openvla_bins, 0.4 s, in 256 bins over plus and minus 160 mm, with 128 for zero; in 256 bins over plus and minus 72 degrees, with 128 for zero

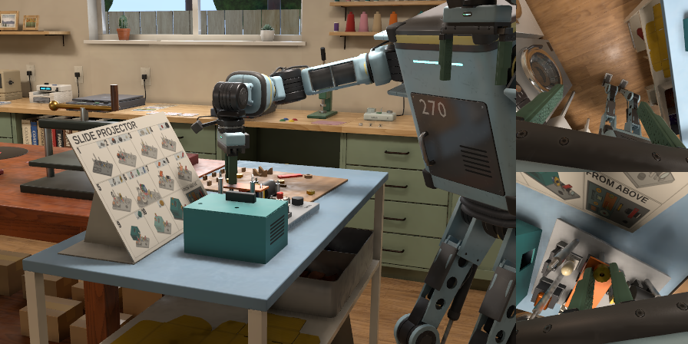R -68 15 1651, 0 98 22, -26 -21 94, 24. L 382 -171 1157, 0 98 22, -56 -18 81, 110. Base. Camera 1282, 0 -98 -22

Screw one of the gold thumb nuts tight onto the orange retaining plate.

128 128 128 128 206 145 0 128 128 128 128 128 128 255 128 128 128
